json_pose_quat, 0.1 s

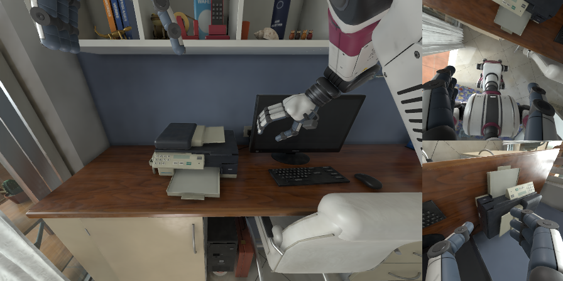R 555 -350 322, 48 38 -79, 21 83 52, 67, tips 0 -45 145, 23 40 147, 0 40 147, -23 40 147. L 460 20 548, 0 0 -100, 0 -100 0, 126, tips 0 76 145, 23 -74 147, 0 -74 147, -23 -74 147. Camera 190 -27 511, 85 -26 -45, -29 -96 0
{"right": {"position": [0.555, -0.350, 0.322], "rotation": [0.214, 0.168, 0.932, 0.241], "gripper": 0.067, "thumb": [0.000, -0.045, 0.145], "index": [0.023, 0.040, 0.147], "middle": [0.000, 0.040, 0.147], "ring": [-0.023, 0.040, 0.147]}, "left": {"position": [0.460, 0.020, 0.548], "rotation": [0.000, 1.000, -0.001, 0.000], "gripper": 0.126, "thumb": [0.000, 0.076, 0.145], "index": [0.023, -0.074, 0.147], "middle": [0.000, -0.074, 0.147], "ring": [-0.023, -0.074, 0.147]}}

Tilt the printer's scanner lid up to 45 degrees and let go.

{"right": {"position": [0.579, -0.321, 0.292], "rotation": [0.248, 0.212, 0.897, 0.298], "gripper": 0.063, "thumb": [0.000, -0.039, 0.145], "index": [0.023, 0.038, 0.147], "middle": [0.000, 0.038, 0.147], "ring": [-0.023, 0.038, 0.147]}}
